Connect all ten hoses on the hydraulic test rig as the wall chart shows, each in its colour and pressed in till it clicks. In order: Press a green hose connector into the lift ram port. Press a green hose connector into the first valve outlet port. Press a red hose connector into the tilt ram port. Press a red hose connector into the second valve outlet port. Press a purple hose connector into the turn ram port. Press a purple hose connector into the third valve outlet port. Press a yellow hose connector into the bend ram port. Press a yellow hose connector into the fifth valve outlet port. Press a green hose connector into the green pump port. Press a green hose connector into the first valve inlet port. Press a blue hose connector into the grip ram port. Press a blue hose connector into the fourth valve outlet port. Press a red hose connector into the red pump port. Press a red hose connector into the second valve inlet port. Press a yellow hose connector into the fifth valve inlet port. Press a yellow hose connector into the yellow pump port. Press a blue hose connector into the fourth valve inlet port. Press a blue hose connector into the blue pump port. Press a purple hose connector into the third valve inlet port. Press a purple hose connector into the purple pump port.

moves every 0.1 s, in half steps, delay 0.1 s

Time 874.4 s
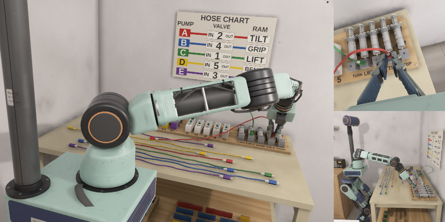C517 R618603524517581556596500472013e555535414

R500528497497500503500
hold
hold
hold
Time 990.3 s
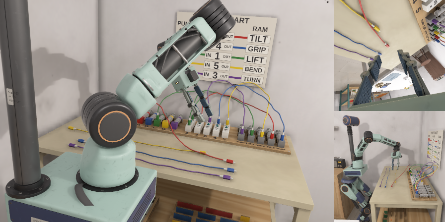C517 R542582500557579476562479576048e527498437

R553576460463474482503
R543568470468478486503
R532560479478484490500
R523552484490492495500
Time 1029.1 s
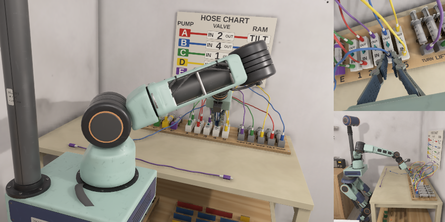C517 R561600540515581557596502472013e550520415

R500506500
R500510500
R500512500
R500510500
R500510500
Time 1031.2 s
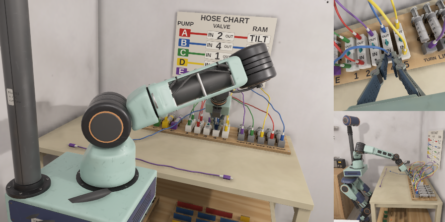C517 R561605540516580559596501472016e550522415

hold
hold
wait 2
R495478486496502504500
R487452471491504508500
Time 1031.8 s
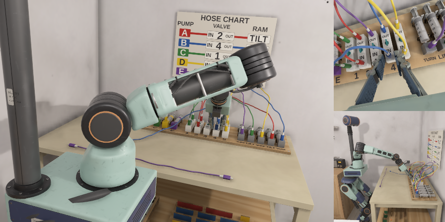C517 R561605540516580558596502472028e550522415

R468428456484508515500
R447422451475512520505
R423420453467514527500
R403428458463516531508
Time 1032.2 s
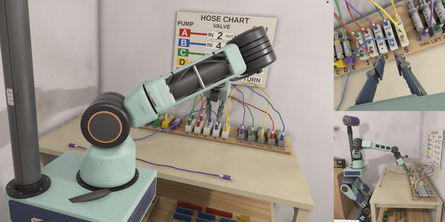C517 R552589530510589545593508464032e547513411

R389448466462516532500e473472548
R380466471462516532504e477486558
R377482477462516532500e477494564
R369492480460518530503e478502571
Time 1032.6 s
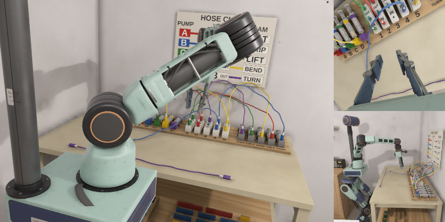C517 R528579522492598519585517449041e541506419

R369500483462518529500
R369502483463516531503
R371500482463516531500
R369502483463516531503
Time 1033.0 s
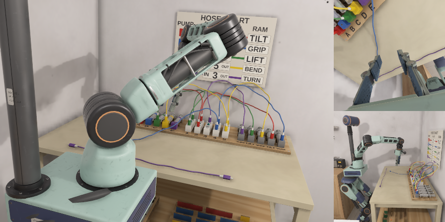C517 R500578518471596494573518434047e536507434

R375512484463516531500
R378526484462518532500
R390552486462518532500
R403576488464518532500
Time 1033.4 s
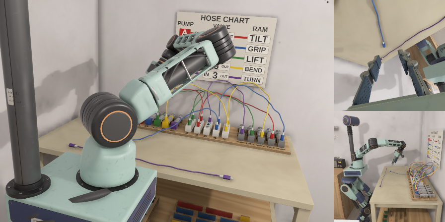C517 R473582514449582473560511421050e533514447

R423584492466518531500
R438578491469516528500e502576536
R458566492481510517500e497548524
R469558493491506508500e498534515
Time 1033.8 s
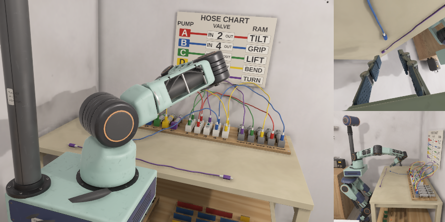C517 R457599512430561462549502413050e534531457

R479548492496504504500e497516508
R486540494e492504510
R494524497500502500500e494500508
R499508499
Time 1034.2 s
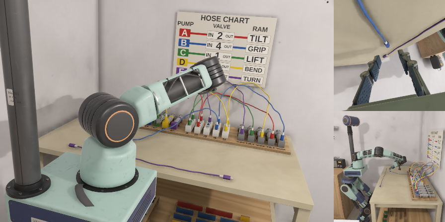C517 R453609510428558461547500412050e532536460

R500500500500500500500
hold
hold
R497508500500500500492
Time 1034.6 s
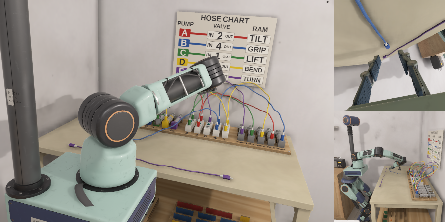C517 R453609511428557461547500412050e532536461

R494516497500500500479
R492522497
R490526495500498500482
R492522497
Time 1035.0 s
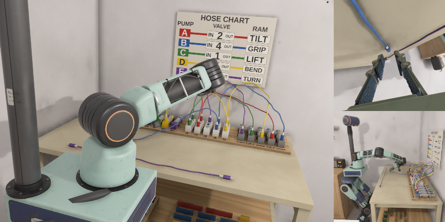C517 R452613510428557461547500412025e532538461

R496518498
R500514500
R500514500
R500510500
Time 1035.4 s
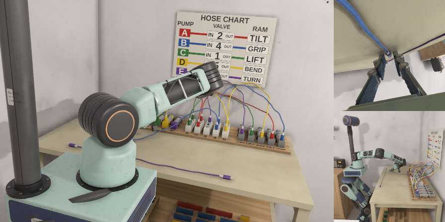C517 R451617510428557461548500412024e531540462

hold
hold
R500504500500500500476
hold
hold
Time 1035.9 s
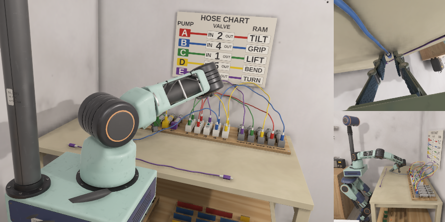C517 R451617509428557460548500412022e531541463

hold
hold
hold
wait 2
R504478504506498495500
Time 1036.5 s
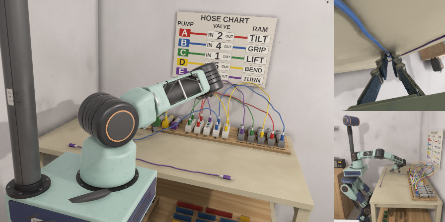C517 R451617509428557460548500412013e531541463

R510452508510494491500
R518424516519490485500
R521410529525486480500
R525398540533480473500
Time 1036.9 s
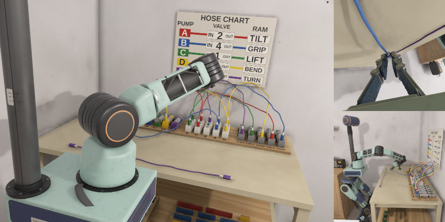C517 R453608511433564463552504414013e530531461

R524396548537478469500
R526400552536478468500
R527400554538478468500
R527400554538478468500
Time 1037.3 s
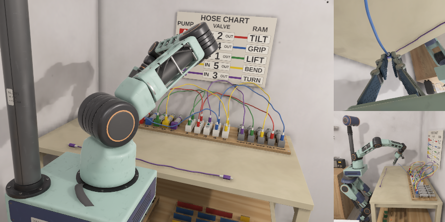C517 R459586522455585474566513426013e521511458

R526400552538478468500
R526410552538478468500
R527418554538478468500
R527426557538480468500
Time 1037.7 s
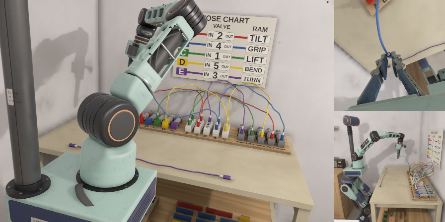C517 R464564533480598496581515443013e510496453

R529434562537480469500
R537446577536480471500
R545468592534482472500
R546514587535482474500
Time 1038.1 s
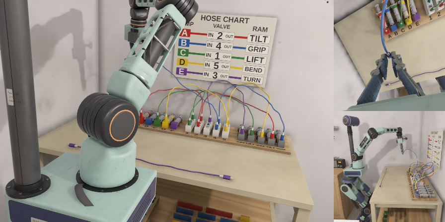C517 R471549548501597522591508460013e503489450

R543558572535484476500
R534594544529492482500
R523614520522498491500
R517622501516500497500
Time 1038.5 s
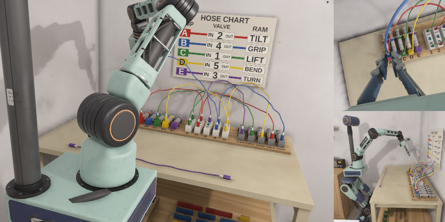C517 R480559563514588545596500471013e505490451

R516622494511500498500
R510606493509500498500e528530516
R506588495507500499500e539542519
R506572495e530538519
